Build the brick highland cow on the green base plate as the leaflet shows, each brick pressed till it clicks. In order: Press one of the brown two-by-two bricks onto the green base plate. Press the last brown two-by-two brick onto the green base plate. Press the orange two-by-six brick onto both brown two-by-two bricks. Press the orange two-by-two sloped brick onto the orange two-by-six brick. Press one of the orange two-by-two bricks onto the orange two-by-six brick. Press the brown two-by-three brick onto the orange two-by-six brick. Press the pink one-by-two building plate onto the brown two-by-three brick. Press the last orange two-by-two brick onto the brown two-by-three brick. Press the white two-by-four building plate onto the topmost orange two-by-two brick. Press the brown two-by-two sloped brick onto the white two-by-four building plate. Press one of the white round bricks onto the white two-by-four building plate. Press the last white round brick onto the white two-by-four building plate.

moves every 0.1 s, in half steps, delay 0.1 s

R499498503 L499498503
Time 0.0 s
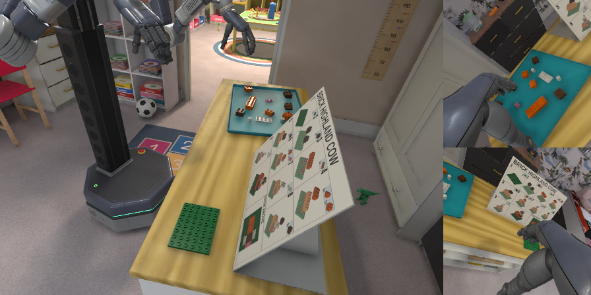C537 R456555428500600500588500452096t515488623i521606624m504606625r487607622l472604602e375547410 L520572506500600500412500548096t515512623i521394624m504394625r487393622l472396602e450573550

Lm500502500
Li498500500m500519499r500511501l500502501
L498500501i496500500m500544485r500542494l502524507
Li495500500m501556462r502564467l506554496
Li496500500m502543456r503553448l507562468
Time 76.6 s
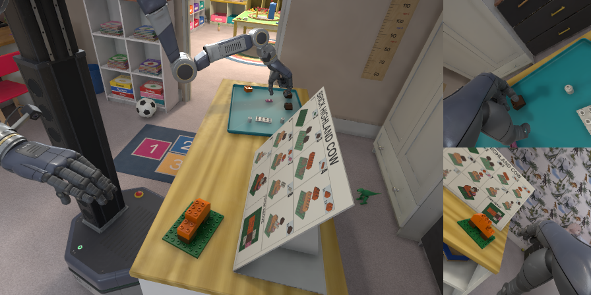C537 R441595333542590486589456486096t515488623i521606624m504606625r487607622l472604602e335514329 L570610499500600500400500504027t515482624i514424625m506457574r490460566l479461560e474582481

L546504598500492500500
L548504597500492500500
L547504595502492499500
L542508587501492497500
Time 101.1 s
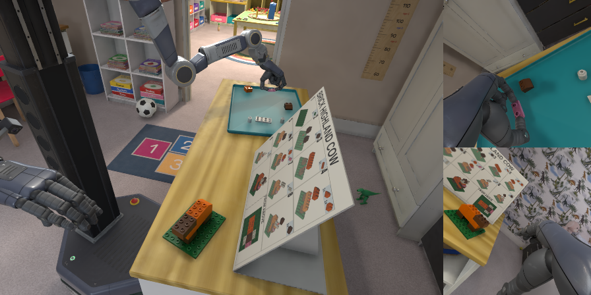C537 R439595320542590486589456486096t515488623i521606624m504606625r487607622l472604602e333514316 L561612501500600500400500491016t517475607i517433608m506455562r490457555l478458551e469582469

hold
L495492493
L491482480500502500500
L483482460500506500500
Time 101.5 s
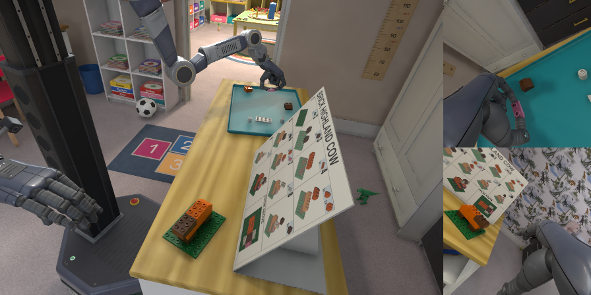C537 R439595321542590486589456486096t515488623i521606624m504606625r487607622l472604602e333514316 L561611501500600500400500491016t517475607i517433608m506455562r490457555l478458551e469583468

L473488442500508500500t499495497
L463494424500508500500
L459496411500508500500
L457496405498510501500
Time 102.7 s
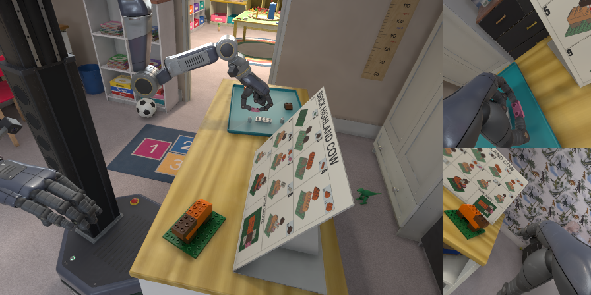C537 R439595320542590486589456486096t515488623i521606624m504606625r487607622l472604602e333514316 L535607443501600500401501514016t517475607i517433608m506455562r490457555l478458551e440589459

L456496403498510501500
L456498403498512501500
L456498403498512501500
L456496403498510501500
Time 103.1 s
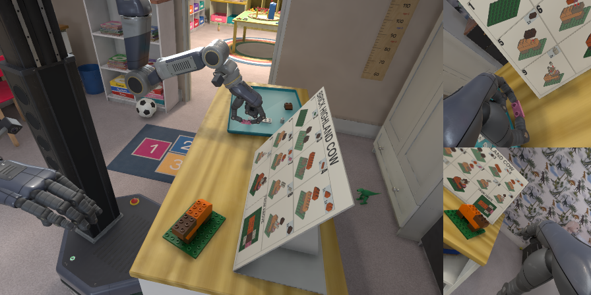C537 R439595320542590486589456486096t515488623i521606624m504606625r487607622l472604602e333514316 L526607421500600499402501522016t517475607i517433608m506455562r490457555l478458551e438589460

L457496405499510498500
L457496405499512498500
L454498404498512501500
L454498404498512501500
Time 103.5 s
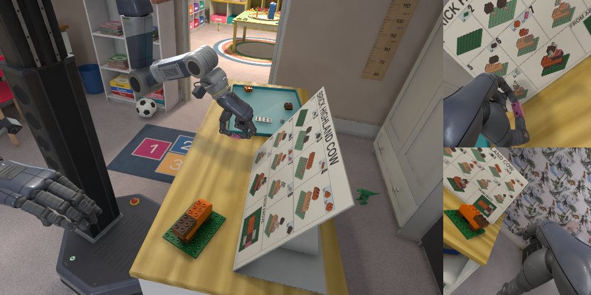C537 R439595320542590486589456486096t515488623i521606624m504606625r487607622l472604602e333514316 L516606399501600499405501530016t517475607i517433608m506455562r490457555l478458551e444589459

L456498403498512501500
L457496405498510501500
L457496405498510501500
L457496405500512500500
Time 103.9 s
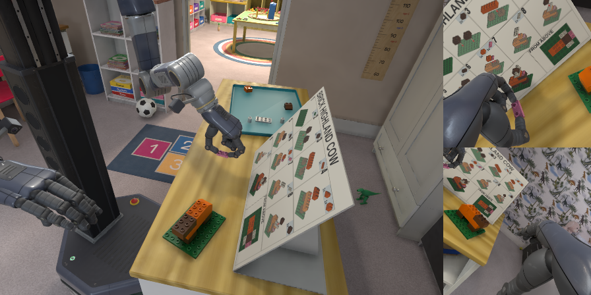C537 R439595320542590486589456486096t515488623i521606624m504606625r487607622l472604602e333514316 L506606377500600498407501538016t517475607i517433608m506455562r490457555l478458551e453588452

L456496403500512500500e548482449
L454496404498510501500e544478444
L455496406498510501500
L457498405498512501500
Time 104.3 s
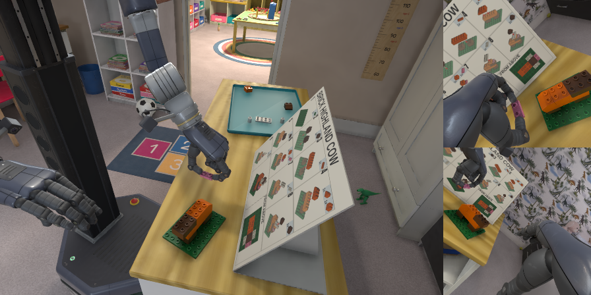C537 R439595320542590486589456486096t515488623i521606624m504606625r487607622l472604602e333514316 L497606355500600498411501545016t517475607i517433608m506455562r490457555l478458551e462583439

L457500405498512501500
L462508416497510499500
L467516429497508499500
L478528455498506501500
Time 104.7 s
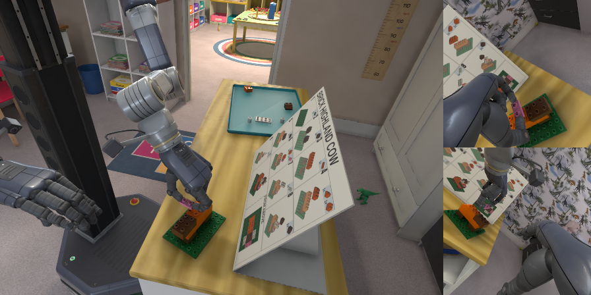C537 R439595320542590486589456486096t515488623i521606624m504606625r487607622l472604602e333514316 L488607335500600498415501552016t517475607i517433608m506455562r490457555l478458551e465576425

L489532479
L496522495
hold
hold
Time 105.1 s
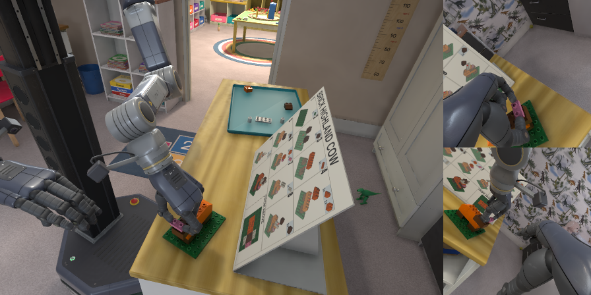C537 R439595320542590486589456486096t515488623i521606624m504606625r487607622l472604602e333514316 L486613329500600498416501554016t517475607i517433608m506455562r490457555l478458551e464576423

Lt498495497
hold
hold
L500498504
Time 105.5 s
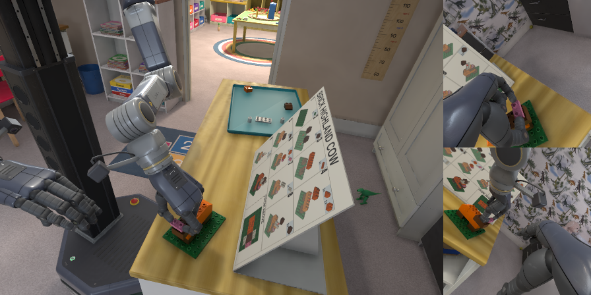C537 R439595320542590486589456486096t515488623i521606624m504606625r487607622l472604602e333514316 L486613329500600497416501554016t516475607i517433608m506455562r490457555l478458551e464576423

hold
hold
hold
L500506504497492503500
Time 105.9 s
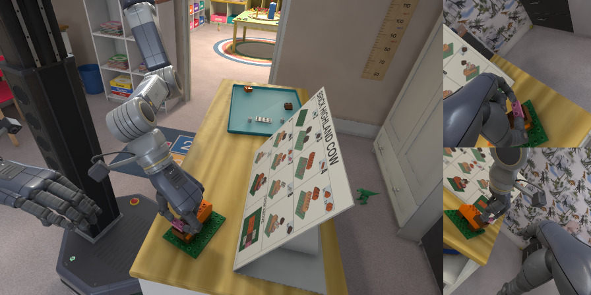C537 R439595320542590486589456486096t515488623i521606624m504606625r487607622l472604602e333514316 L486612330500600497416501554016t516475607i517433608m506455562r490457555l478458551e464576424

L501512508494486507500
L501510506495490504500
L499504503
L499504503
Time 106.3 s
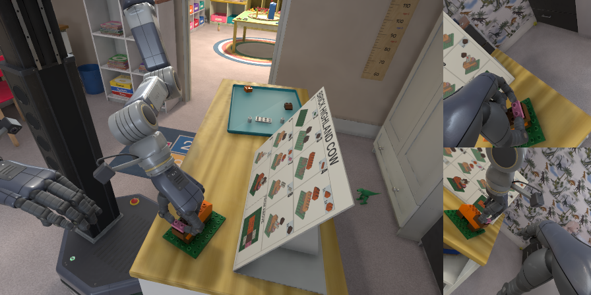C537 R439595320542590486589456486096t515488623i521606624m504606625r487607622l472604602e333514316 L486615330497600494412500548016t516475607i517433608m506455562r490457555l478458551e463577424

L499504503
hold
L499500503
hold
Lt501495498
Lt501494498i502510495
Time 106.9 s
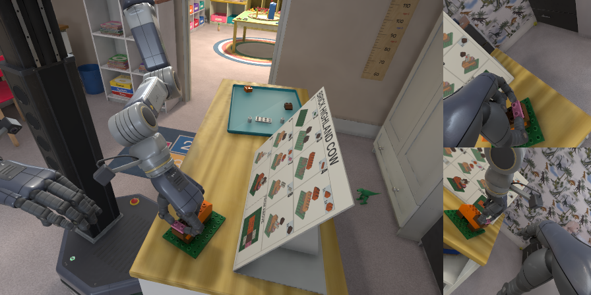C537 R439595320542590486589456486096t515488623i521606624m504606625r487607622l472604602e333514316 L486615330497600494412500548016t515475607i517433608m506455562r490457555l478458551e463577425

L499504503t501492497i502512494
L499508503
L500510504
L500510504i502511495
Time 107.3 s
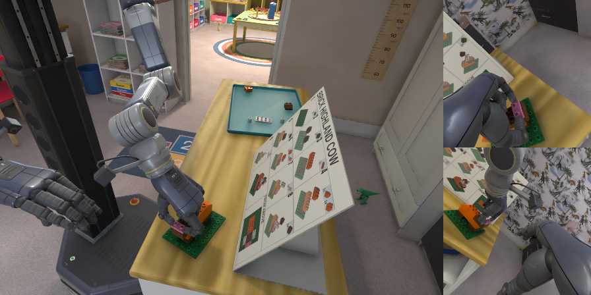C537 R439595320542590486589456486096t515488623i521606624m504606625r487607622l472604602e333514316 L486616330497600494412500548016t516475607i517433608m506455562r490457555l478458551e463577425

L500510504
L500510504501500502500
hold
hold
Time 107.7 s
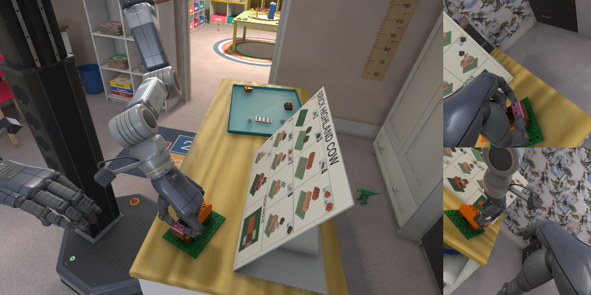C537 R439595320542590486589456486096t515488623i521606624m504606625r487607622l472604602e333514316 L486616330497600494412500548016t516475606i517433607m506455562r490457555l478458551e463577425

L500504504t500496499i501506498
L500502504t499500500i500501500
L499500503t500502500i500499500
Lt500503500i500497500
Lt499505501i499496500
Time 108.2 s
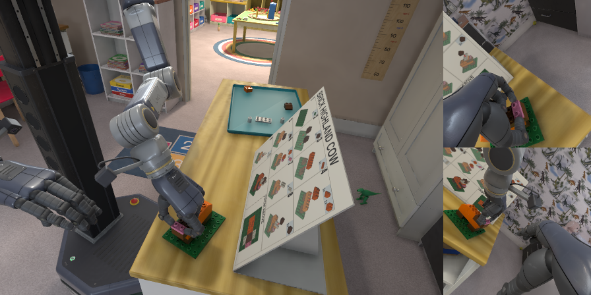C537 R439595320542590486589456486096t515488623i521606624m504606625r487607622l472604602e333514316 L486616330496600495412499548018t516476607i517432608m506455562r490457555l478458551e463577425

L500494504t499507500i499492500m500501503r500501502l500501501
L499482503t500504500i499494500m500501506r501504504l501503503
L499470503r500501505l500501504
L499464503m500500506r500501503l500501503
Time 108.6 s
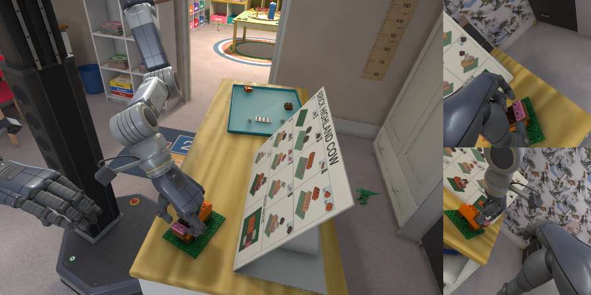C537 R439595320542590486589456486096t515488623i521606624m504606625r487607622l472604602e333514316 L486614330496600495412499548027t515482607i516425608m506456566r490459558l478460553e463577424

L501464502m500500506r500500506l500500506
L501478502
Lm500500504r500501505
Lr500500502
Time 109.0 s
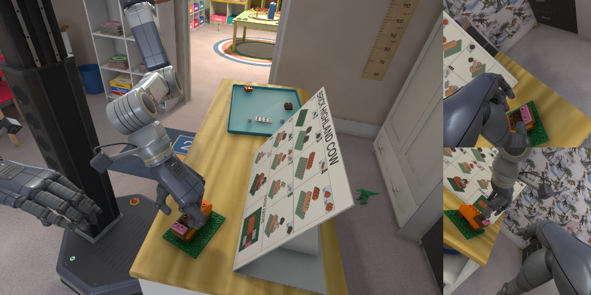C537 R439595320542590486589456486096t515488623i521606624m504606625r487607622l472604602e333514316 L486609330496600495412499548027t516482607i516424608m506456573r490460564l478461559e464576423

hold
hold
Lt501502504i499497506
Lt502509512i498488514
Lt501519516i498477516
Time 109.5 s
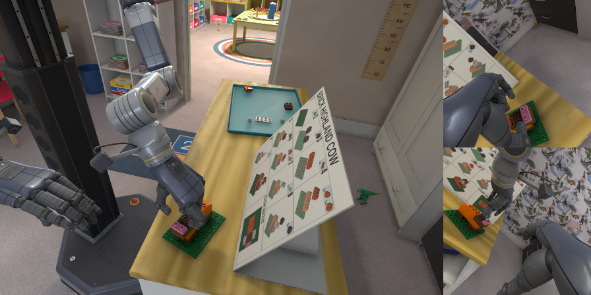C537 R439595320542590486589456486096t515488623i521606624m504606625r487607622l472604602e333514316 L486609330496600495412499548032t517485611i515420614m506456574r490460566l478460559e464576423

Lt497526512i500475509
Lt499520505
Lt499512500
Lt500505499i501498500
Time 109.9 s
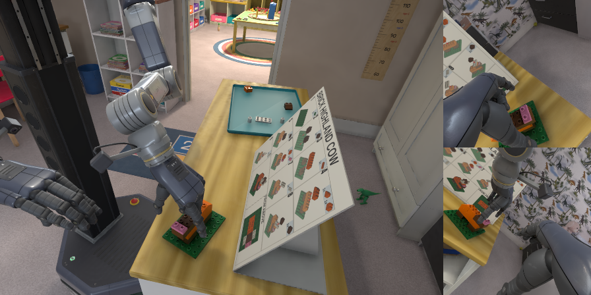C537 R439595320542590486589456486096t515488623i521606624m504606625r487607622l472604602e333514316 L486609330496600495412499548069t516510623i515395624m506456574r490460566l478460559e464576423

hold
hold
hold
hold
L499476509t500491501i500504501
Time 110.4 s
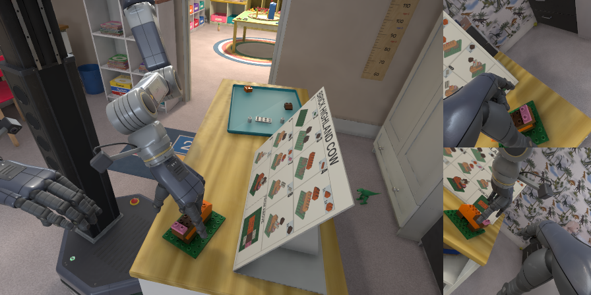C537 R439595320542590486589456486096t515488623i521606624m504606625r487607622l472604602e333514316 L486609330496600495412499548072t515512623i516394624m506456574r490460566l478460559e464576423

L503456518500498500500t500483502i500511502
L511458545500494500500t500484501i500514501
L520472576500490500500t500487500i500514500e503522547
L525488598502488499500t500489500i500512500e495532563
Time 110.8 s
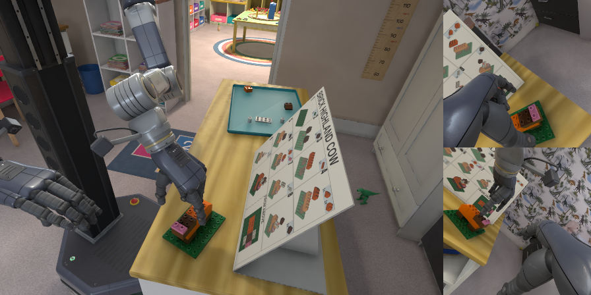C537 R439595320542590486589456486096t515488623i521606624m504606625r487607622l472604602e333514316 L487601337497600494411499545050t515497625i516407625m506456574r490460566l478460559e464578429

L528500606502488499500t500488500i500513500e482534571
L526506606502488499500t500492500i500511500
L526506606502488499500i500505500
L526506606502488499500t500498500i500503500
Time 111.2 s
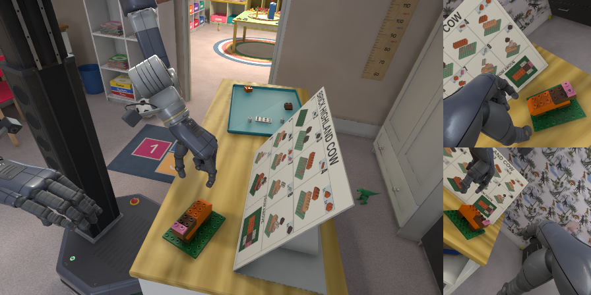C537 R439595320542590486589456486096t515488623i521606624m504606625r487607622l472604602e333514316 L494601360498600495407500537031t515485624i516422625m506456574r490460566l478460559e458586445

L527506608502488499500t500499500i500502500
L529506607502488499500t500493499i500509499m500500498r500500499l501500499
L528506606502486499500t500498500i500502500m500501500r500500501l501501500
L526506606502486499500t500491499i500508499m500500498r500500499l501500499
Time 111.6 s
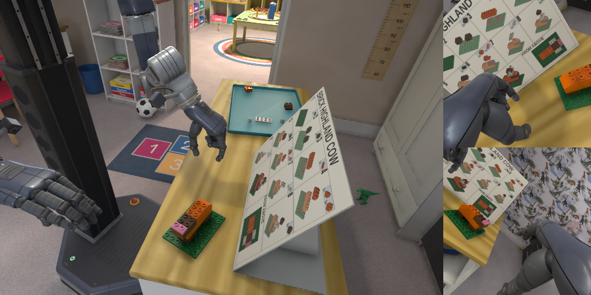C537 R439595320542590486589456486096t515488623i521606624m504606625r487607622l472604602e333514316 L500603384498600495404500528024t515481624i516427625m506456574r490460565l479460559e445589458

L526506606502488499500t500503500i500496500m500500501r500500501l500500501
L528506606502488499500t500503500
L528506606502486499500
L526504606500486500500
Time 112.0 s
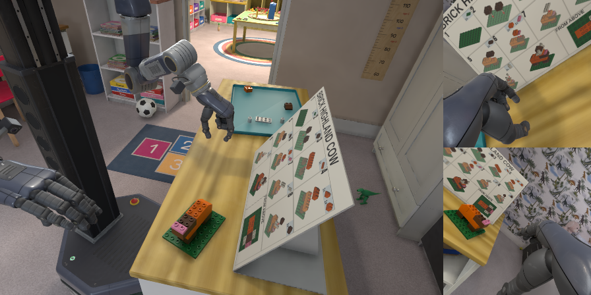C537 R439595320542590486589456486096t515488623i521606624m504606625r487607622l472604602e333514316 L506604407499600496402500518026t515481624i516425625m506456574r490460566l479461560e431589464

L526504606500488500500
L528506606502488499500
L528506606502488499500
L526506606502488499500
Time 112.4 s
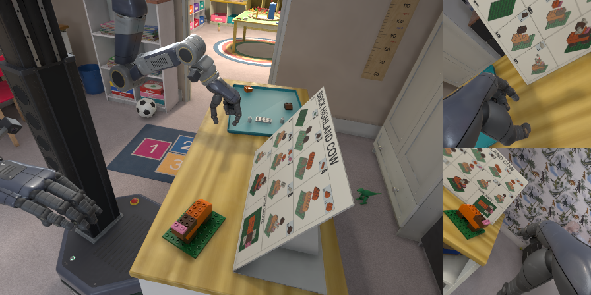C537 R439595320542590486589456486096t515488623i521606624m504606625r487607622l472604602e333514316 L512605430499600496400500509027t515483624i516424625m506456574r490460566l479461560e422587464

L527506608502486499500
L528506606502486499500
L528506606502488499500
L526506606502488499500
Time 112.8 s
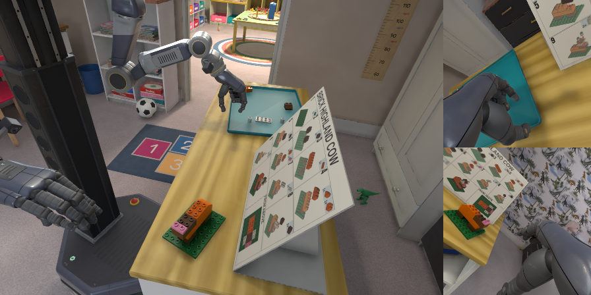C537 R439595320542590486589456486096t515488623i521606624m504606625r487607622l472604602e333514316 L518607453500600497400500499027t515483624i516424625m506456574r490460566l479461560e423588460

L526506606500486500500
L528506606500486500500
L528506606502488499500
L526506606503488501500
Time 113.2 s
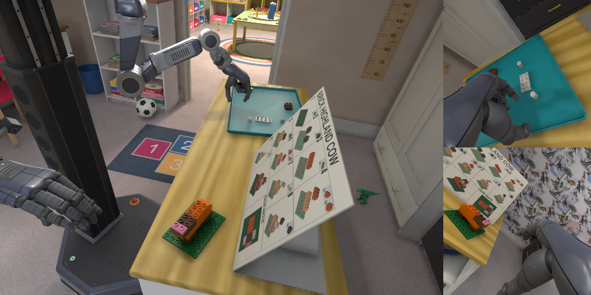C537 R439595320542590486589456486096t515488623i521606624m504606625r487607622l472604602e333514316 L525608477500600497401500489027t515483624i516424625m506456574r490460566l479461560e433589457

L526506606503486501500
L528504606502488499500
L528504606502488499500
L525506604502486499500
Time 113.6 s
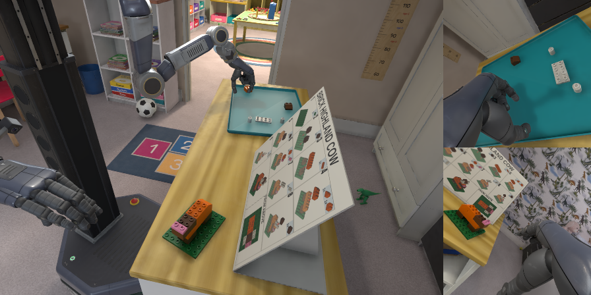C537 R439595320542590486589456486096t515488623i521606624m504606625r487607622l472604602e333514316 L531609500500600498402500480027t515483624i516424625m506456574r490460566l479461560e450589459

L525506604502486499500
L526504606502488499500
L525506604502488499500
L523512595502488499500
